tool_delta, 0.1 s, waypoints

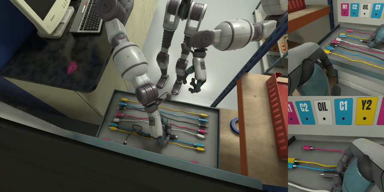R 72 738 157, 54 82 -17, -31 0 -95, 0, tips 25 47 133, 27 77 134, 8 54 93. L 190 696 413, -41 89 -21, -45 1 89, 17, tips 24 -32 133, 25 -84 135, 9 -55 93. Base. Camera 1539, -7 88 46, 100 7 0

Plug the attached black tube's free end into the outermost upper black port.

R497499504501500500501t500502499i500498500m500500498 L500500501500501500501t500500500i500499500m500500500 B500500500
